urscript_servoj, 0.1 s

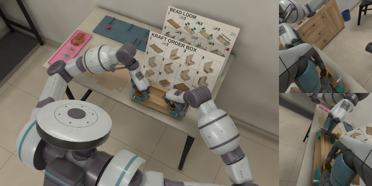R joints 96 67 -47 127 98 -73 -15, 586 -202 882, 1 -1 -100, 33 94 -1, 10, tips 24 36 133, 26 80 134, 9 53 85. L joints 103 34 -54 116 100 -87 -32, 584 -11 882, 0 1 -100, 33 94 1, 10, tips 25 -37 132, 26 -80 135, 9 -53 86. Torso joints 250. Base. Camera -41 -398 2068, 45 28 -85, 47 -88 -5
servoj([1.6772, 1.1689, -0.8144, 2.2195, 1.7049, -1.2655, -0.2635]) # right
rq_move(233) # right
set_thumb([0.024, 0.036, 0.133]) # right
set_index([0.026, 0.080, 0.134]) # right
set_middle([0.009, 0.053, 0.085]) # right
servoj([1.8041, 0.5937, -0.9456, 2.0167, 1.7535, -1.5169, -0.5583]) # left
rq_move(234) # left
set_thumb([0.025, -0.037, 0.132]) # left
set_index([0.026, -0.080, 0.135]) # left
set_middle([0.009, -0.053, 0.086]) # left
set_torso([0.250])
set_base([0.000, 0.000, 0.0000])

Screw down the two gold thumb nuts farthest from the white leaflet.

servoj([1.6853, 1.0593, -0.7960, 2.0880, 1.9093, -1.4581, -0.7035]) # right
set_thumb([0.024, 0.037, 0.133]) # right
set_index([0.027, 0.080, 0.134]) # right
set_middle([0.009, 0.054, 0.085]) # right
servoj([1.7878, 0.6691, -0.9425, 2.1515, 1.5287, -1.3961, -0.1171]) # left
rq_move(235) # left
set_index([0.026, -0.080, 0.134]) # left
set_middle([0.009, -0.053, 0.085]) # left
